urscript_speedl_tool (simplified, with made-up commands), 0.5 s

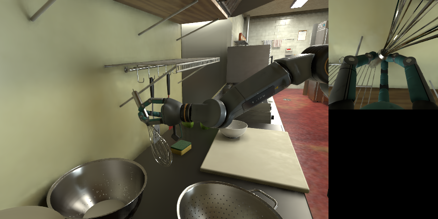R -82 184 658, -91 5 42, -39 -47 -79, 14, tips 0 -25 147, 12 6 144, -3 6 145. Camera 485, -1 27 96, 100 4 0

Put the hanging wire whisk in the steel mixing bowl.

speedl(in_tool([0.075, 0.088, 0.116, 0.09, -0.08, 0.13]), a=5)
rq_move(255)
set_thumb([0.000, 0.000, 0.000])
set_index([0.000, 0.000, 0.000])
set_middle([0.000, 0.000, 0.000])
